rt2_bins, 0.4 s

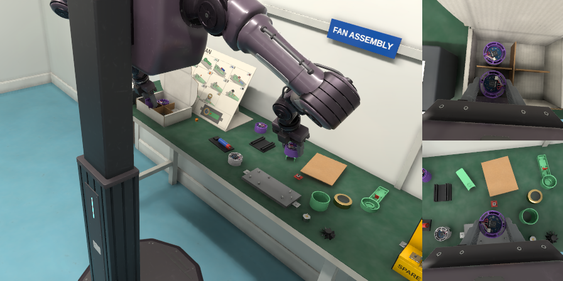R 414 -279 170, 45 0 -89, 1 -100 0, 52. L 360 446 51, 37 -1 -93, 0 -100 1, 53. Base. Camera -539 -801 829, 62 58 -53, 72 -68 9

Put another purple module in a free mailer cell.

0 128 128 128 128 128 128 156 128 127 109 128 127 128 156 128 128 128
